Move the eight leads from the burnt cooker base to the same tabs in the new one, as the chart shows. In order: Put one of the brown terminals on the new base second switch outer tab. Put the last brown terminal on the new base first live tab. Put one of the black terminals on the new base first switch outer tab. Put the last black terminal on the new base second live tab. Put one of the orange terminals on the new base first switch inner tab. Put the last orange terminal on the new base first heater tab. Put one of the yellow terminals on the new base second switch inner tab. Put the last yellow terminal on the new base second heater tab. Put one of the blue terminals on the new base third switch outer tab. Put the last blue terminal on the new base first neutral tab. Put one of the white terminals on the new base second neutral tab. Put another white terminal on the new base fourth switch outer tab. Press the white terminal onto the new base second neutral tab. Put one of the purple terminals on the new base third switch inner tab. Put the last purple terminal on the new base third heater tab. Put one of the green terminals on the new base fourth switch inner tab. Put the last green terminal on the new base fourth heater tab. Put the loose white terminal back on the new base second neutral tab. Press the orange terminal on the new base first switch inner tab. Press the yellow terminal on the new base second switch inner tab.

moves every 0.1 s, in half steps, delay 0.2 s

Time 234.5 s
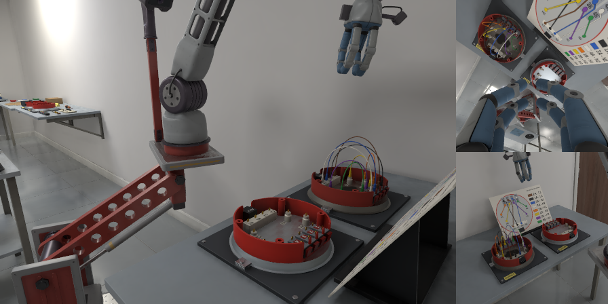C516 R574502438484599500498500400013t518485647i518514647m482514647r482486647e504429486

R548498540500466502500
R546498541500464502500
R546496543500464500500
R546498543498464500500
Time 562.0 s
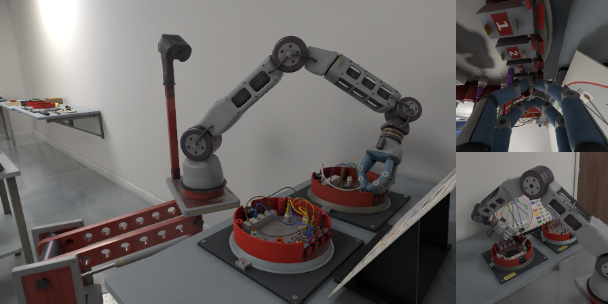C516 R598585449452579462561499421005t519488645i518509646m482508648r482495648e547492496

Rt500536472i500451451m500447445r500552444
Ri500451452r500551445
Rt500534474
hold
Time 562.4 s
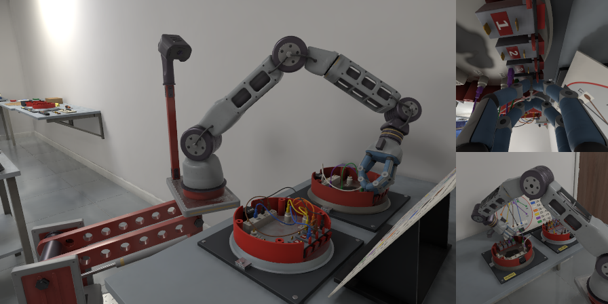C516 R597585449452579461561499421000t519492643i518507645m482506647r482497646e547492496

hold
Rm500476486r500524485
Rm500502500r500495501
hold
Rr500496500
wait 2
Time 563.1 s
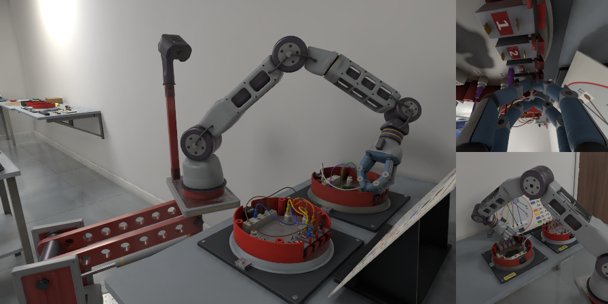C516 R597585449452579461561499421000t519492643i518507645m482508647r482493646e547492496

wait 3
R500500502500494500500
R500496502500486500500
R500494502
R500492502
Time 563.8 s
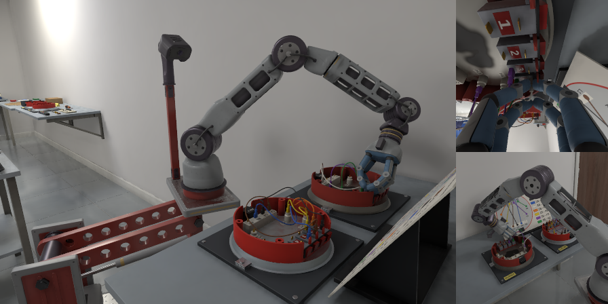C516 R598585449453579459565499424000t519492643i518507645m482508647r482493646e546491497

R502488502500498500500
R502486502
R502482502
R500480502
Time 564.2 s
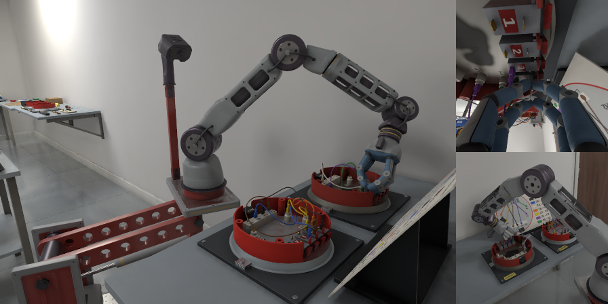C516 R598584449454578459566500425000t520492643i518507645m482508647r482493646e546491497

R500478502
R500484502
hold
hold
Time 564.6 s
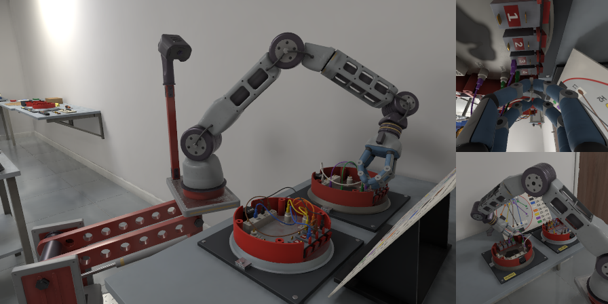C516 R598580449454578458567499425000t520493643i518507645m482508647r482493646e545489498

hold
R500476500502500498500
R498448500503500495500
R494422503510500488500
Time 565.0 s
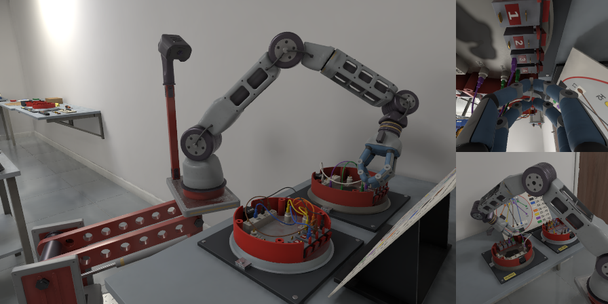C516 R598578449455579459567499425000t520492643i518507645m482508647r482493646e543488498

R491410508515500483500
R479408520519500478500
R468420536522500476500
R454438553524498475500
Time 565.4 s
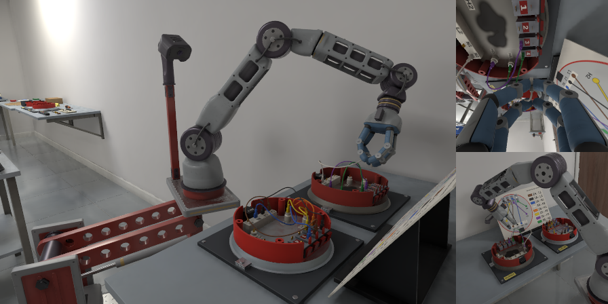C516 R596561452465588467567499425000t520493643i518507645m482508647r482493646e531478499

R445462566522498476500
R440484575522500476500
R438502576524500475500
R441524571524500475500
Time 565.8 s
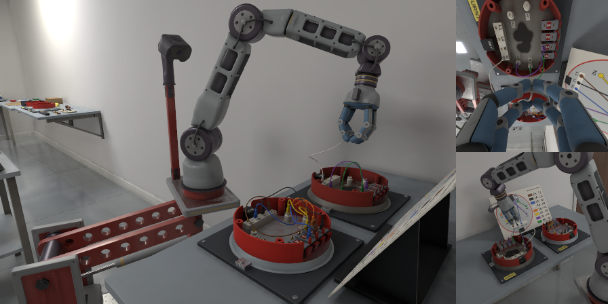C516 R585551466482597483567499426000t520492643i518507645m482508647r482493646e509466505

R448542562524500474500
R462564547524500474500
R471580531522500476500
R482588515519498480500
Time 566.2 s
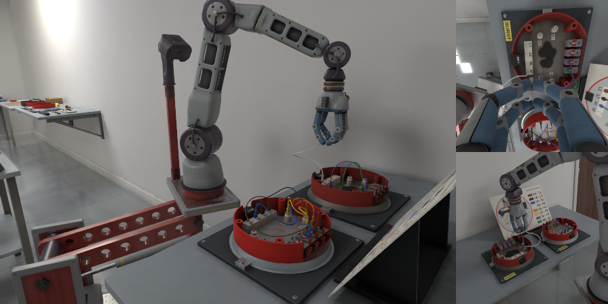C516 R574560480502600500567499426000t520493643i518507645m482508647r482493646e491461510

R490582504513498483500
R498566500508500490500
R500546500505500495500
R500524500
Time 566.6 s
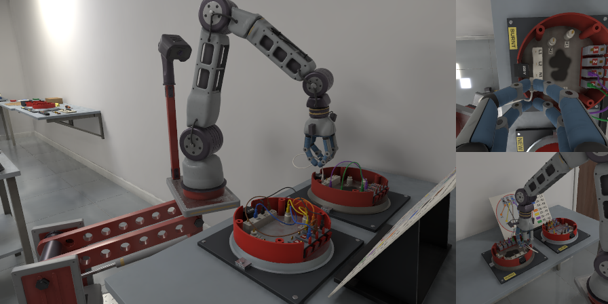C516 R572578482513598511568499427000t520493643i518507645m482508647r482492646e493461508

hold
R500500500
hold
Rm500505500r500496500
hold
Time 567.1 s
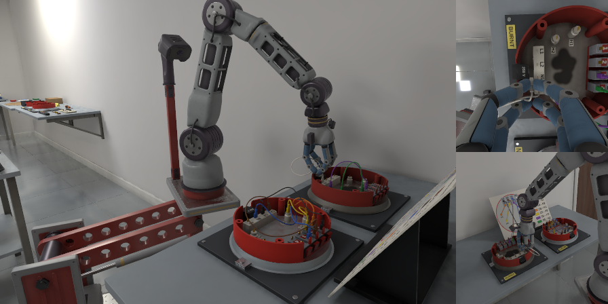C516 R572581482514598512568499427000t520493643i518507645m482508647r482492646e495462507

hold
hold
hold
hold
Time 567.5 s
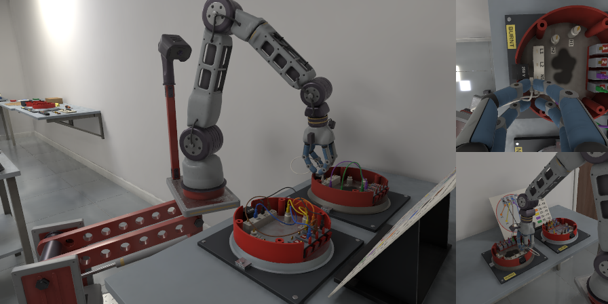C516 R572581482514598512568499427000t520493643i518507645m482513647r482489646e495462507

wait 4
R505506495
R510514488502500502500
R512520488
R513522494
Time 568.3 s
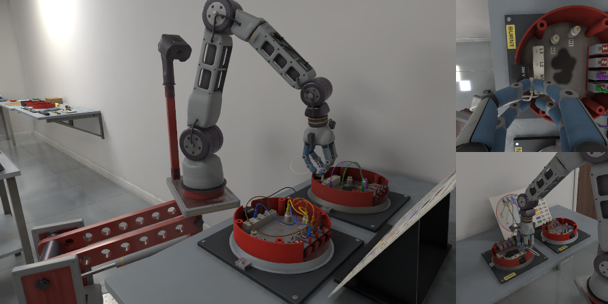C516 R573582481514598512568499427000t520493643i518507645m482513647r482489646e497462505

R512520500
R511518506
R510516508
R507514507
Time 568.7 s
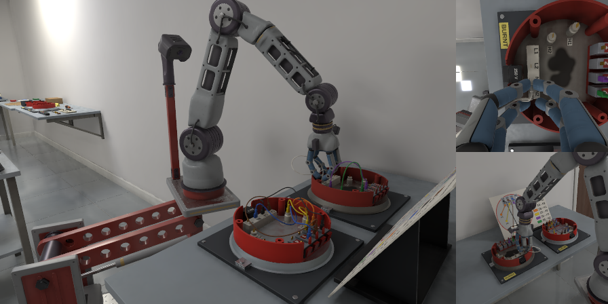C516 R575586480514598513568500427000t520492643i518507645m482513647r482489646e502464503

hold
Rr500498501
Rr500497502
Rr500496503
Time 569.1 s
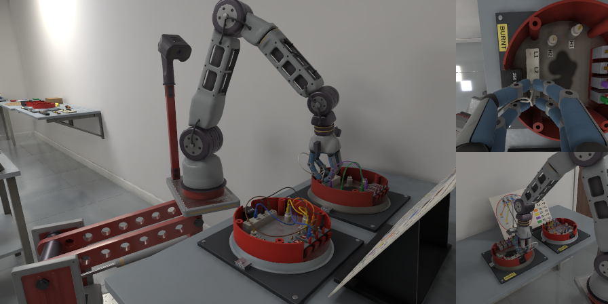C516 R576587481513598513568501427000t520492643i518507645m482513647r482490646e503464503

Rr500495503
R503510504r500494503
R503512504
hold
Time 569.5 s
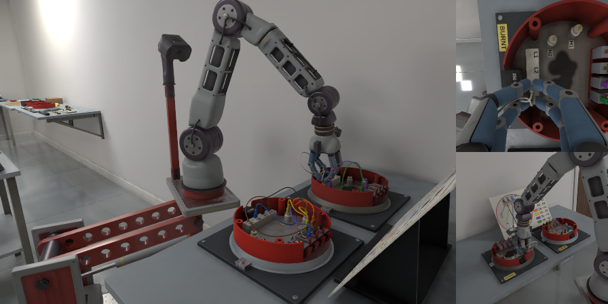C516 R577588481513598513568501427000t520492643i518507645m482513647r482489648e503464503

hold
R498508502
R498510500
hold
Rr500500498
Rr500500496
Rr500499496
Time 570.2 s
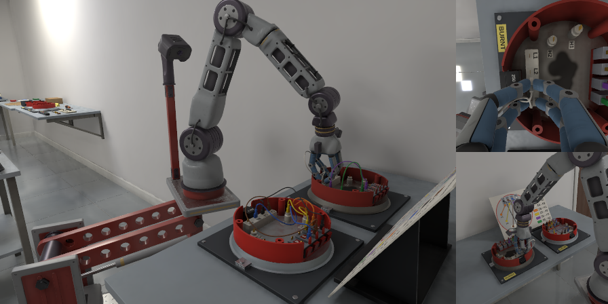C516 R577588481513598513568501427000t520492643i518507645m482513647r482489648e504464503

Rm500494500r500503497
Rm500490500r500505500
Rm500488500r500507502
Rm500488499r500511500
